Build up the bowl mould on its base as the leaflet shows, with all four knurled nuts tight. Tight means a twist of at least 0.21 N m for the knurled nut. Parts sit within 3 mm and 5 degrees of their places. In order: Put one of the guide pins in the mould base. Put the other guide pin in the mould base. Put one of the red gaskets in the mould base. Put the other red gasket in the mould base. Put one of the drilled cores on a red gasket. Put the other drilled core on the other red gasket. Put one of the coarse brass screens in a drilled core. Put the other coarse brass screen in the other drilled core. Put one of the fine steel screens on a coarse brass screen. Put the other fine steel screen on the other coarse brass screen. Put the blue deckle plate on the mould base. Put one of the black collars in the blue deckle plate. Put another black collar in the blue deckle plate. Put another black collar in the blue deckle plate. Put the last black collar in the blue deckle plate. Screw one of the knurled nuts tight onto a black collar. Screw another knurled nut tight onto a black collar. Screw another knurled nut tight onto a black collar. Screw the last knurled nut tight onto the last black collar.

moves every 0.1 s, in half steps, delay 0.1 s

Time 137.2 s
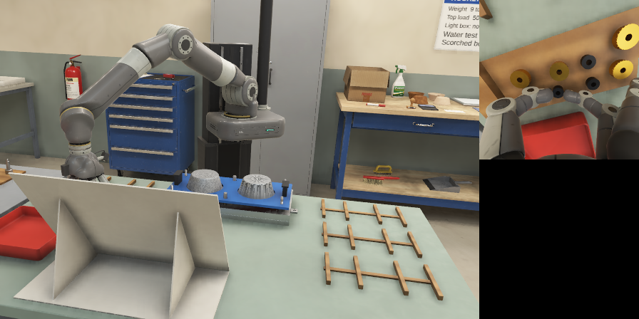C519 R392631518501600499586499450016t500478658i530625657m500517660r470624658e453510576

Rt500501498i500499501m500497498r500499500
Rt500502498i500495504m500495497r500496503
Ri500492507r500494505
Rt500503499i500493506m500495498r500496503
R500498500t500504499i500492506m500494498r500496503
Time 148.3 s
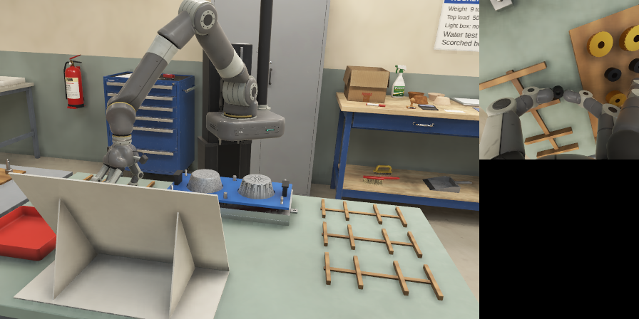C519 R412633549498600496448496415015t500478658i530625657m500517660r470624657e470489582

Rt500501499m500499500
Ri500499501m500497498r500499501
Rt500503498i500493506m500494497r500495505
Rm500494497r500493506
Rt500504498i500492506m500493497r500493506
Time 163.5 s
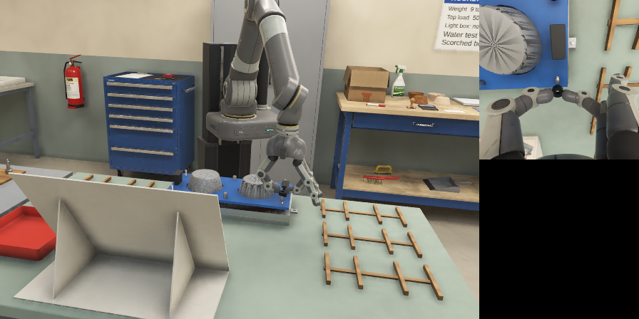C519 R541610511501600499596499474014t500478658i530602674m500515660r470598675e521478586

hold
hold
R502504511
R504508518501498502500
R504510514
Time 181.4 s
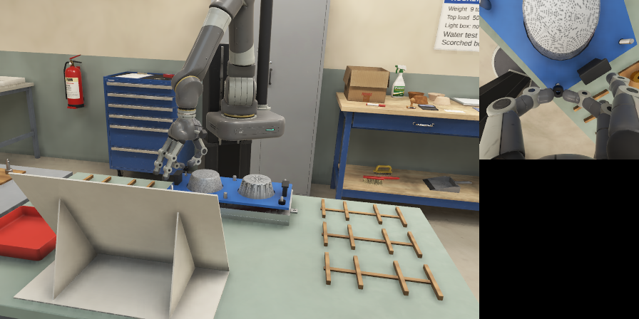C519 R462613564498600498424497436014t500479659i530595676m500516661r470595676e504464610

R498516501
R500516500
R500514500
R500510500
R500508500
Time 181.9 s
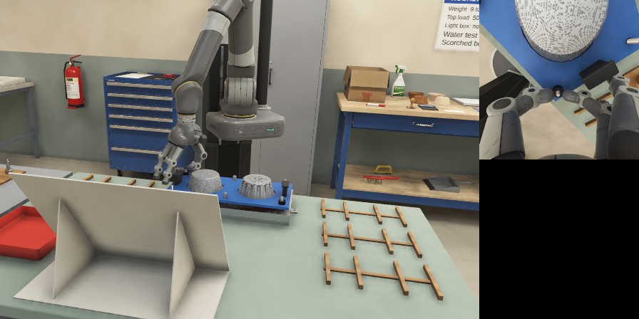C519 R462617564498600498423497436014t500479659i530595676m500516661r470595676e503466605

hold
hold
hold
Rt500502499m500496498
R500496500t500501500m500499500
R500486500t500498500m500502500
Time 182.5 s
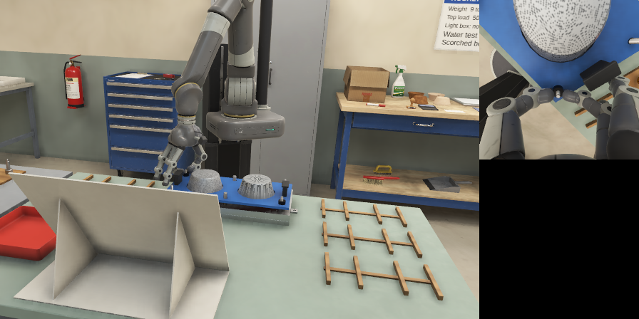C519 R462618564498600498424497436014t500479659i530595676m500516661r470595676e503467604

R500474500t500497500m500503500
R501464502t500495500i500502499m500506500r500502499
R497460499500502500500t500494500i500515492m500509500r500515492
R484470493500510500500t500495499i500522487r500517491
R468484482500518500500t500497499i500521486m500504499r500516490
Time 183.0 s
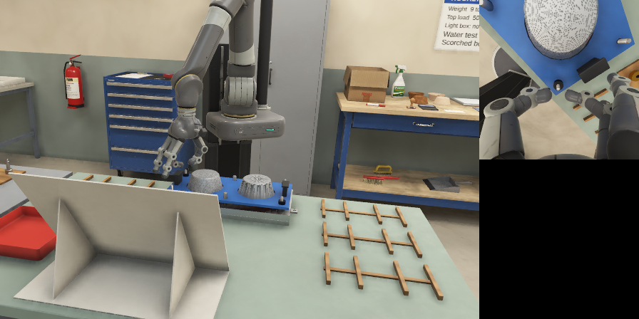C519 R462610564498600498423497436024t500474659i530599674m500522661r470599674e504464612

R443494469502532499500i500514490r500513491
R421498460502544499500i500509493r500511492
R409500453500550500500r500509492e488536420
R407500452500552500500i500502498
R407500452500552500500i500501499r500505496
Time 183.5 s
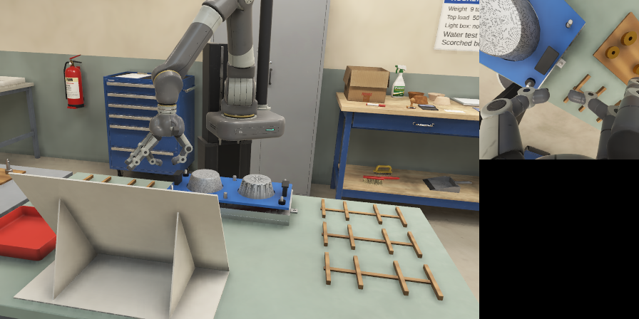C519 R445608556498600499406498465031t500471658i530624658m500526660r470621660e501469599

R404500452498554501500t500501500r500503497
R405500451498554501500i500503497
R405500451498552501500r500505496
R404500452498552501500r500503497
R407504452498552501500
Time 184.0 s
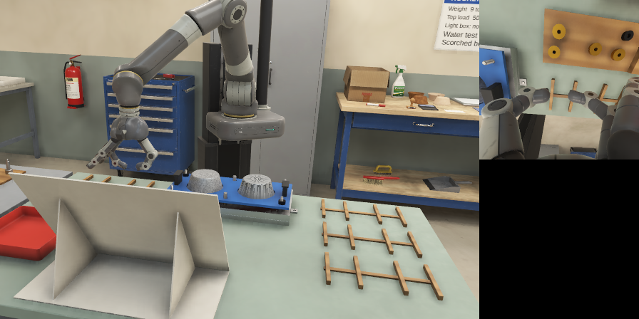C519 R418608542498600501401498516030t500472658i530622659m500526660r470619662e493484579

R407516452498552501500r500505496
R409528453498550501500r500503497
R410538455497550502500
R414542457497548502500r500505496
R425544462497542502500r500503497
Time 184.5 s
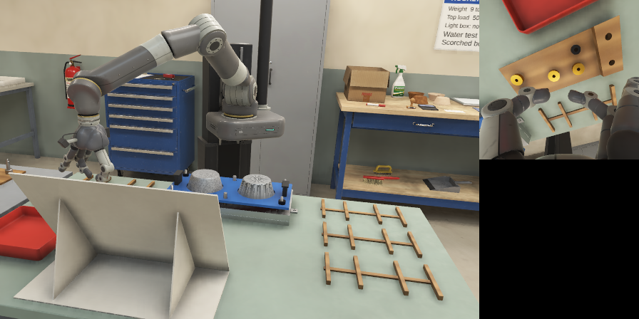C519 R393613529499600502421498561030t500472658i530622659m500526660r470619662e477506565

R435544468497534502500
R455534476498524501500r500505496
R473520486498514501500r500509492
R490508495497506502500r500508493
R497500499r500504496
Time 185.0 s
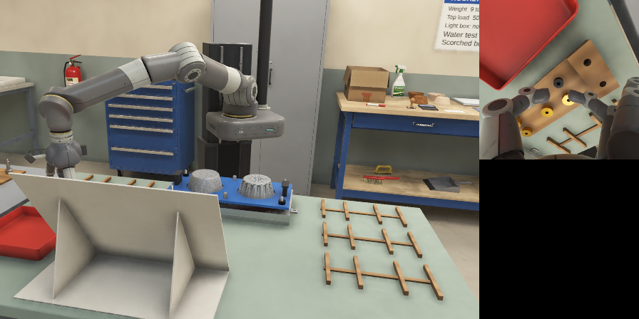C519 R378623521500600502442499582030t500472658i530622659m500526660r470621660e463525561

Rr500501499
hold
R500502500
R500514500
R500526500501500502500
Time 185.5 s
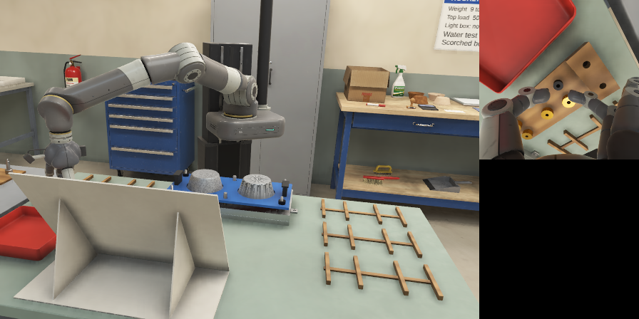C519 R377624521499600500443499582030t500472658i530622659m500526660r470625656e463525561

R500528500
R502522499
R501514502
R501510502
hold
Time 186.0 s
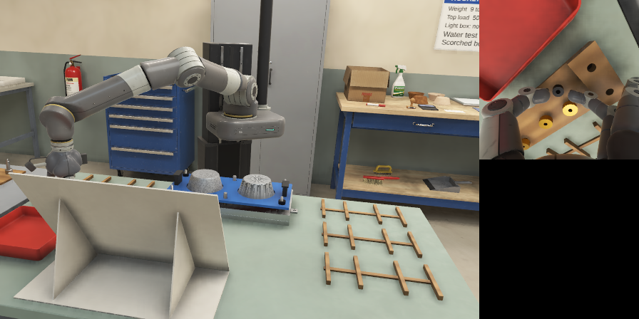C519 R377630521499600501443498582030t500472658i530622659m500526660r470625656e463528560

R500502500
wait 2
Rt500504500i500502498m500496500
R500500500t500505500m500495500
Rm500495500
Rt500503500i500503497m500495500
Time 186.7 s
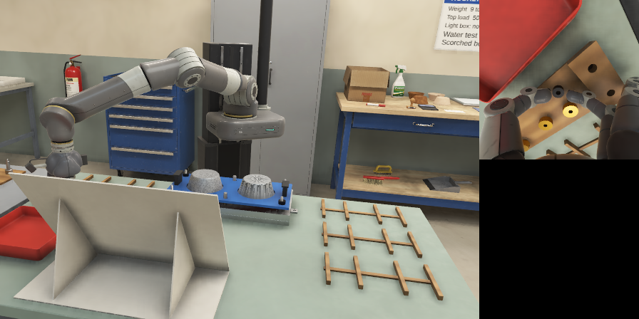C519 R377631521499600501443498582023t500476658i530621660m500522660r470625656e463528560

Rt500503500m500495500
Rt500503500m500495500
Rt500503500m500495500
Rt500504500m500495500
Rt500500499m500499499
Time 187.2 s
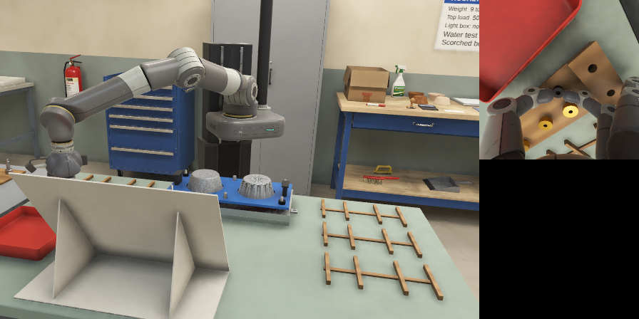C519 R377631521499600501443498582014t500479658i530621661m500516660r470625656e463528560

R500502500t500502498i500502498m500496497r500497503
Rt500503497i500497502m500494496r500493506
Rt500503498i500494505r500493506
R500498500t500504498i500493505r500492506
R502488499499500498500i500493505r500492506
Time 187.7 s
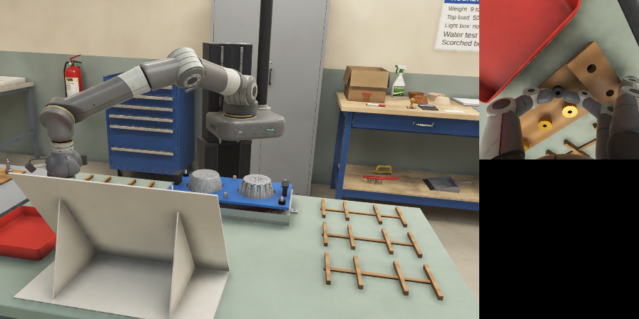C519 R377631522498600501443498582014t500479658i530616664m500516660r470619662e463528560

R502474499i500493505r500492506
R503450501i500492505r500492505
R504430500i500493505r500492505
R510424501i500494504r500492505
R524432504502498499500r500492505
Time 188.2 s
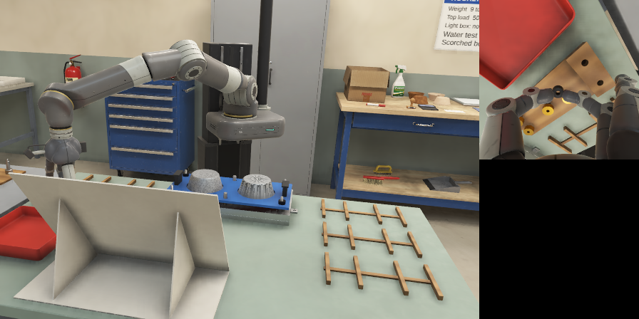C519 R378618521499600500443499582014t500479658i530607671m500516660r470606671e464523562

R549452507502494499500i500500499r500494503
R575474510502490499500i500501499r500497501
R593490513502488499500i500499501r500498501
R601496515502486499500i500495503r500497501e586446503
R606500514502486499500i500497501
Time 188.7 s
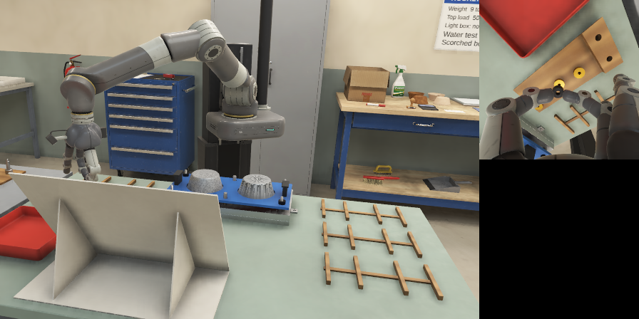C519 R396609524499600500436499577014t500479658i530605672m500516660r470599675e478508563

R607500513502488499500i500502499
R606500514502488499500i500499500r500498501
R606500514502486499500i500498501
R606500514502486499500i500500499
R606500514502486499500i500499500
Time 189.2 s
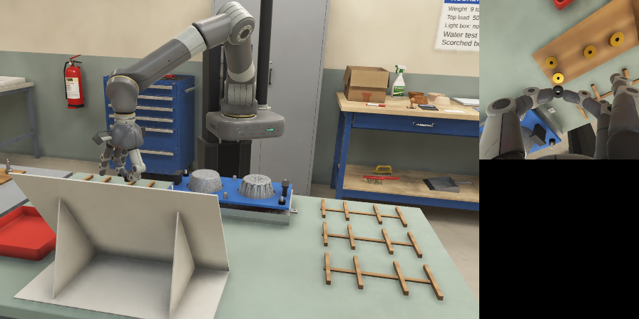C519 R425609528499600500427499568014t500479658i530601674m500516660r470595676e500494568

R604500515502488499500i500497501
R601500515502488499500i500495502
R587500512502488499500i500495502
R570500510502490499500
R546500506502494499500
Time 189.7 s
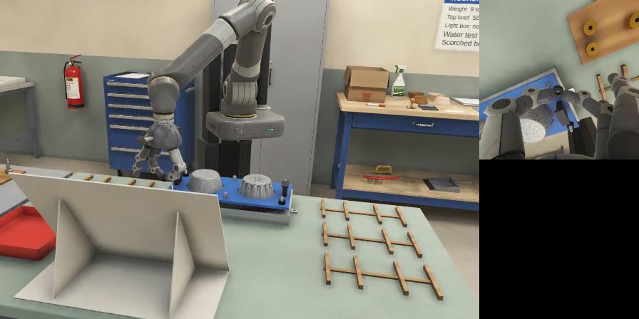C519 R452609531499600500419499559014t500479658i530596675m500516660r470595677e517484578

R528498504
R514500500
hold
R500500500
hold
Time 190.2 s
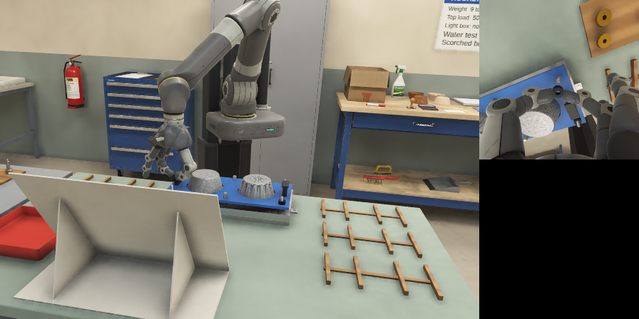C519 R457609532499600501418499558014t500479658i530596676m500516660r470595677e521482581

R499500498
R494504490500498500500
R488508484
R490510487
R496508493
R499508498
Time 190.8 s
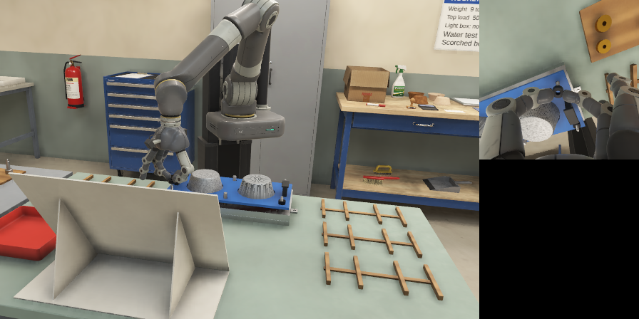C519 R455611530499600501418499557014t500479658i530596676m500516660r470595677e520484578

R500510500
R500512500
R500514500
R500516500
R500516500
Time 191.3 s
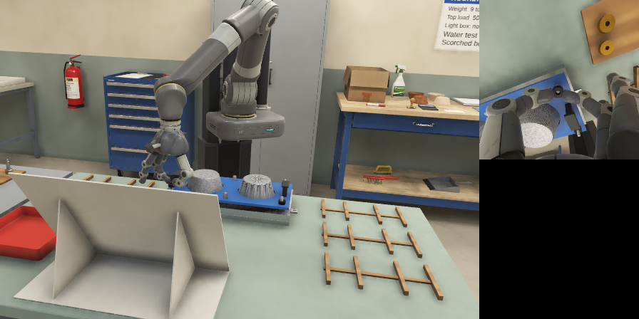C519 R455614529499600501418499557014t500479658i530596676m500516660r470595677e519486576

R500514500
R500510500
R500506500
R500504500
hold
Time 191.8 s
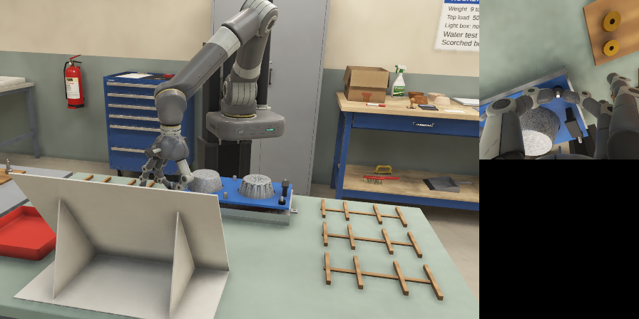C519 R455617529499600501418499557014t500479658i530596676m500516660r470595677e519487575

hold
hold
Rt500502499m500497499
R500496500t500500499m500499500
R500488500t500498500m500502500
R500476500t500497500m500503500
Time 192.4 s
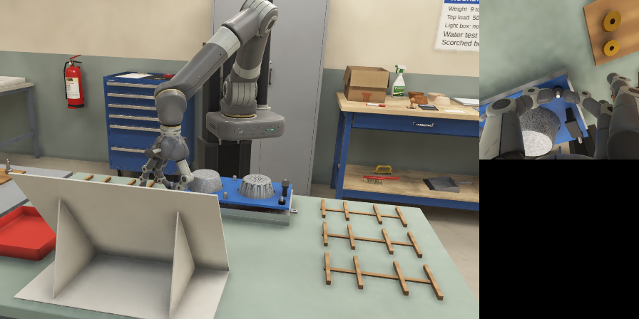C519 R455617529499600501418499557014t500479658i530596676m500516660r470595677e519487575

R500458500t500495500i500504498m500507500r500504498
R500442500t500494500i500515492m500508500r500516491
R500438500t500496500i500520488r500519489
R500444500499500498500i500519488m500504500r500519488
R500460500i500513490r500514490
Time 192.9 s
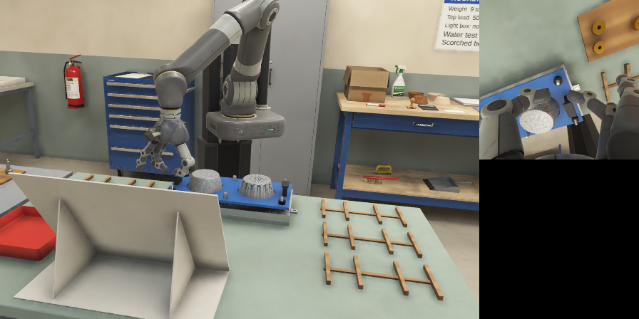C519 R455604529499600500418499557029t500473657i530612667m500524660r470611668e520481581

R500476500i500509493r500510492
R500488500r500506495
Rr500504497
Ri500501499
hold
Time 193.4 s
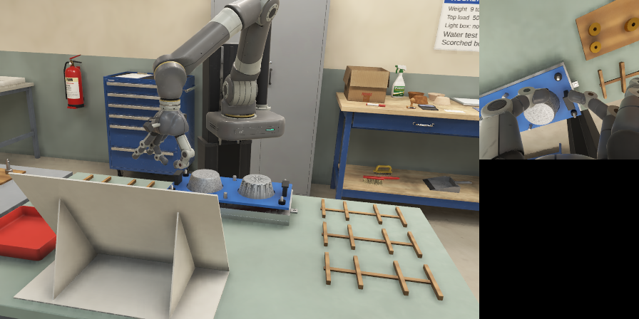C519 R455599530500600500418500557031t500472658i530624657m500526660r470625657e520479585

Rt500500501m500500501
Rt500493508m500508507r500501499
Rt500475518m500527518
Rt500452519m500549518
Rt500450511m500553508
Rt500463502m500535500r500502498
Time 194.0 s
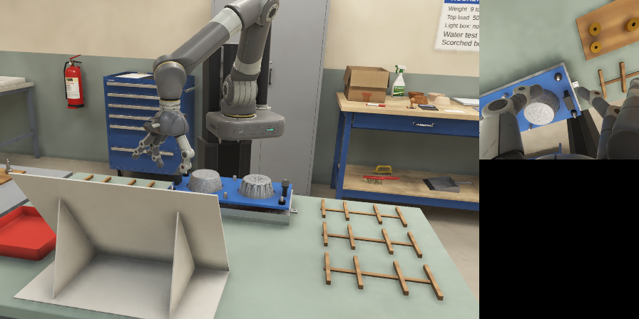C519 R455599529500600500418500557083t500448676i530625657m500554678r470623658e520479584

Rt500480497m500517497
Rt500490497m500505499
hold
Rt500501499m500496500r500502498
R493498500500496500500t500511499m500488500
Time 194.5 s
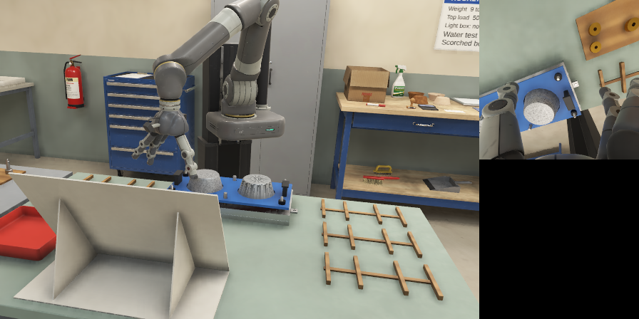C519 R455599529500600500418500557152t500410677i530625657m500590678r470623659e520479584

R483496499500490500500m500488500
R466498498500482500500t500510499m500489499
R451500497501476502500t500508500m500489500
R443500496501470502500t500507500m500489500
R439500496501466502500t500506500m500488500
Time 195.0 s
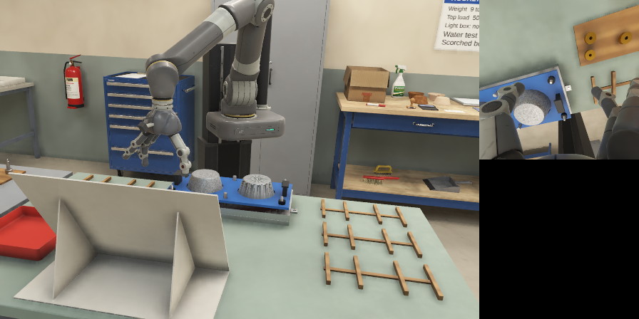C519 R448598529499600500411499546127t500423676i530625657m500573678r470622659e515479583

R435506498501466502500t500507500m500489500
R437516497499468503500t500507500m500488500
R439530496499468503500t500508500m500488500
R444540497499470503500t500509500m500488500
R454544498498476501500t500509500m500488500
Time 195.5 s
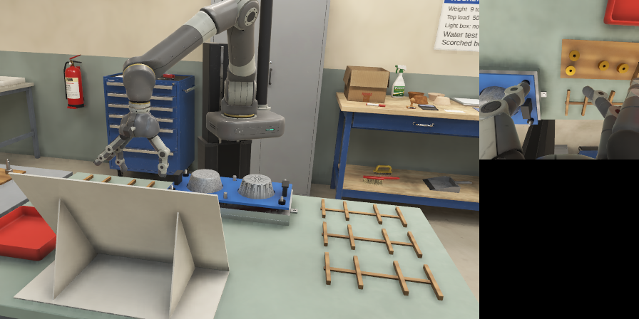C519 R431602528498600501401497515099t500432676i530625657m500554678r470622659e502484577

R468544498498484501500t500509500m500488500
R481544500499490503500t500510500m500488500
R493544500t500510500m500488500
R496542500498498501500t500509500m500495500
R498540501t500511500m500495500
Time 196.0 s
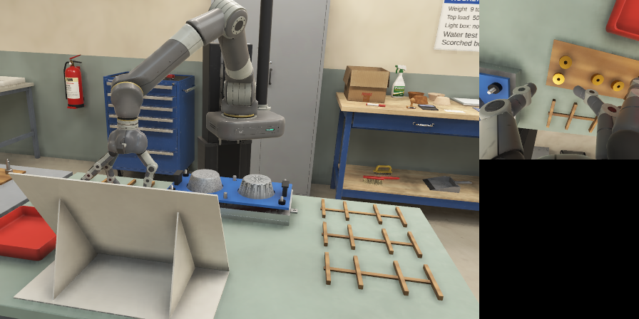C519 R423613528497600501400497501070t500444676i530625657m500538678r470622659e494490572

R500528500t500512500m500497500
R502518499t500512500m500497500
Rt500512500
R501502502t500502499i500499501m500495499r500502498
Rt500504499i500499500m500499500
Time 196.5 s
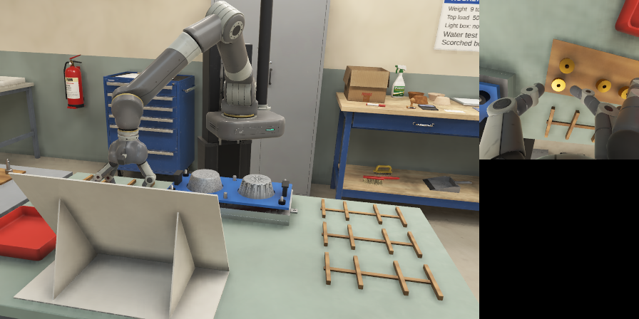C519 R423622527497600500400497500046t500462677i530625657m500531678r470622659e493493569

Rt500503499m500498499
R500500500i500501499m500502500r500503497
R500510500i500501500m500498500r500503497
R500520500t500504499i500497503m500494498r500500499
R500522500t500504499i500493506m500492498r500495504
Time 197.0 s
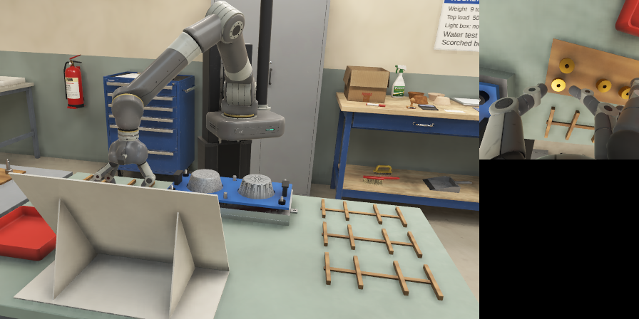C519 R423622528496600500400496500040t500465675i530625656m500529678r470621661e492494569

R500518500t500501501i500501499m500504501r500505496
R500512500r500506495
R500508500t500499501r500506495
Rr500505496
Rr500505496
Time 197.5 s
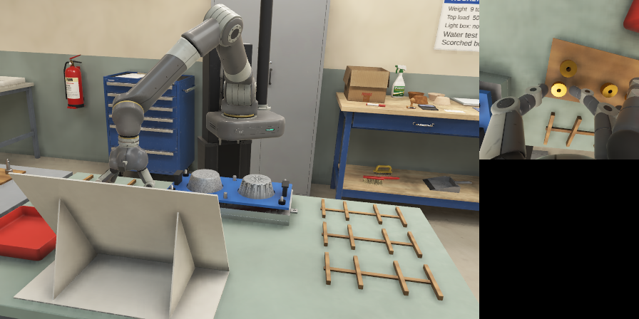C519 R423627527496600500400496500039t500467676i530624657m500530678r470620661e491496567

Rr500503497
hold
Rt500505500m500496500
R500500500m500495500
R500502500t500505500m500495500
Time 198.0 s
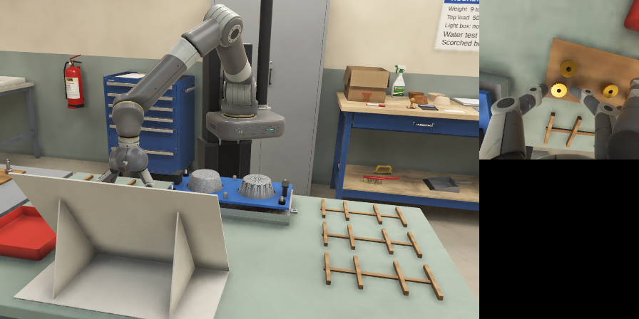C519 R423627527496600500400496500039t500468676i530625657m500530678r470621660e491496567

Rt500505500m500495500
Rt500501500m500495500
Rm500495500
Rm500495500
Rt500503499i500499501m500497499
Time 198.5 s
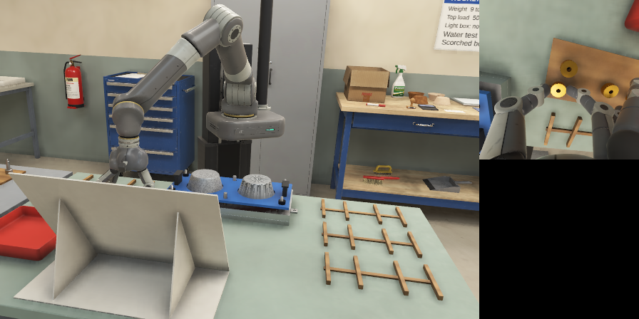C519 R423627527497600500400497500028t500471676i530625657m500522678r470621660e491496567

Rt500507498i500496504m500493497r500501499
Ri500493506r500498501
Ri500493506r500497502
Rt500507498i500493505m500493498r500497503
Rt500508498i500492506m500492497r500498501
R498500501t500509498i500492506m500491497r500498502
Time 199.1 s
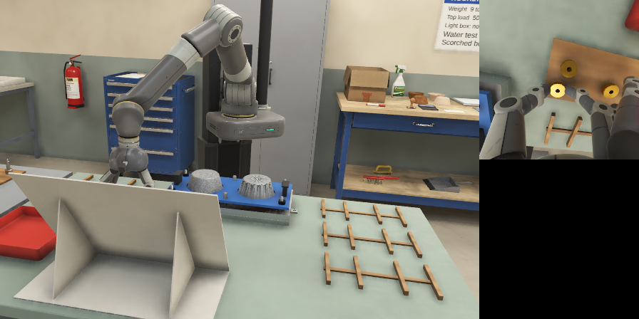C519 R423627527497600500400497500025t500472676i530617664m500520678r470614666e491496567

R498490501i500492505r500495504
R498476501i500493504r500492505
R504452502500498500500i500494503m500490497r500494504
R510432508500494500500i500493504m500489496r500496502
R524422523500488500500i500493504r500496502
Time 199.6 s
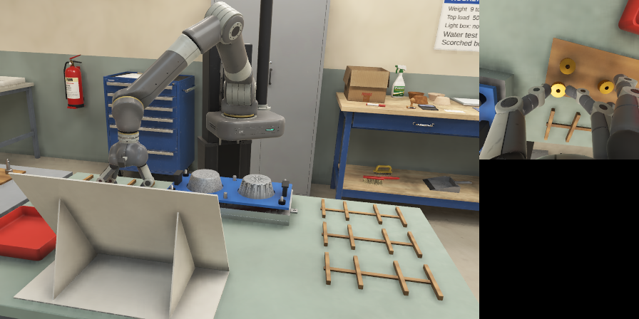C519 R423622528497600500400497500024t500473676i530605671m500521678r470606671e492493570

R536424539500480500500
R549438552502472499500i500496502r500495502
R557454561502468499500
R560474562502466499500r500495502
R561488563502464499500i500498500r500495502
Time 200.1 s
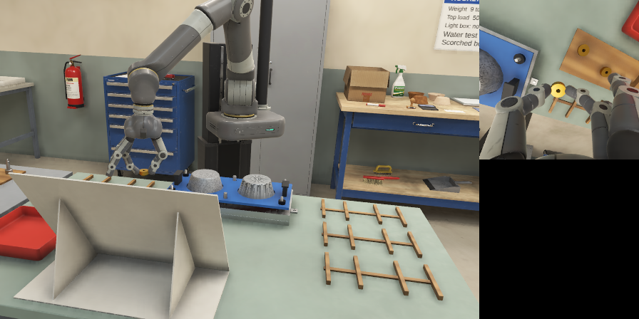C519 R434604539496600498402496479024t500473676i530597676m500521678r470600674e500476588

R562498565503464501500
R560500566503464501500
R559500564502466499500
R556502559502468499500
R549510552502472499500
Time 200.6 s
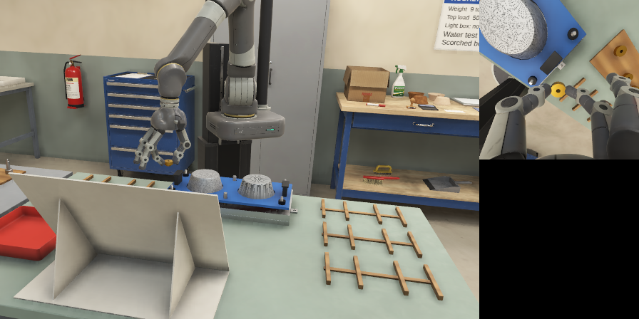C519 R450602557496600497415495447024t500473676i530595676m500521678r470595676e504465608

R540516541503478498500
R527518528503484498500
R515514517502490499500
R507506507
hold
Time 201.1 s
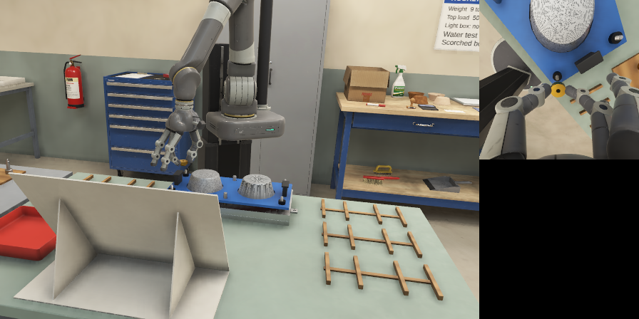C519 R460606566497600498426496432024t500473676i530595676m500521678r470595676e504462617

hold
R500500500
R502502499
R506504491
R511508484
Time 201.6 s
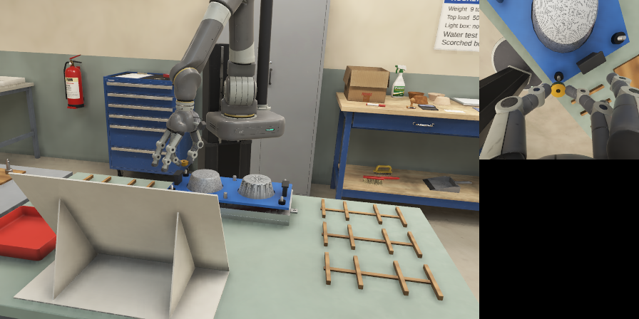C519 R460606567498600498427497432024t500473676i530595676m500521678r470595676e504462617

R510508486
R504508495
R502508499
R500508500
R500508500501500497500
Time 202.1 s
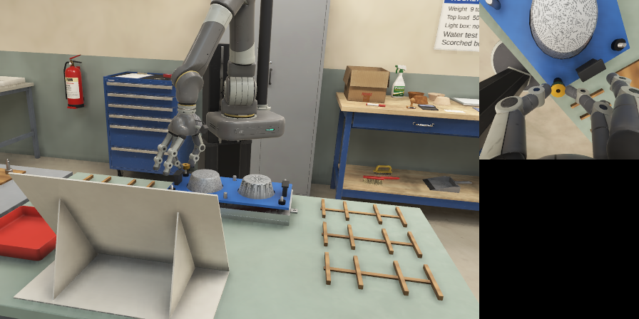C519 R462609564497600498427497432024t500473676i530595676m500521678r470595676e505463613

R500508500504500495500
R500510500
R499508498501506497500
R500504500499534498500
R500502500500564500500e520506487
